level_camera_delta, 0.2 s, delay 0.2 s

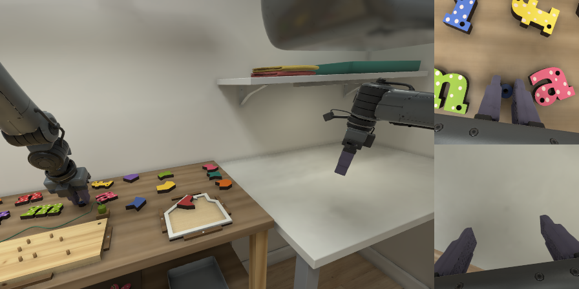R 383 266 607, -17 98 11, 57 0 82, 94. L -446 342 584, -10 89 44, 98 0 22, 20. Base. Camera 365, -1 29 96, 100 4 0

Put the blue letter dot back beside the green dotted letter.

R500500500 L500500500500500500515 B500500500
